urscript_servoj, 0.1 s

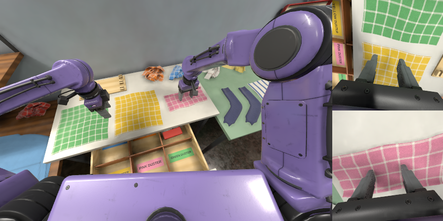R joints 138 -7 13 92 9 -53 14, 531 -131 137, 0 -1 -100, -30 95 -1, 60. L joints 128 71 62 128 -41 -109 14, 392 260 222, 0 0 -100, 97 26 0, 46. Torso joints 692. Base. Camera 119 -2 651, 53 -2 -85, -3 -100 0
servoj([2.4087, -0.1202, 0.2217, 1.6126, 0.1524, -0.9249, 0.2450]) # right
rq_move(92) # right
servoj([2.2366, 1.2469, 1.0761, 2.2376, -0.7184, -1.8972, 0.2375]) # left
rq_move(130) # left
set_torso([0.692])
set_base([0.000, 0.000, 0.0000])

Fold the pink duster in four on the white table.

servoj([2.3979, -0.1232, 0.2193, 1.6123, 0.1483, -0.9108, 0.2416]) # right
servoj([2.2360, 1.2464, 1.0760, 2.2367, -0.7185, -1.8967, 0.2369]) # left
set_base([0.000, 0.000, -0.0004])
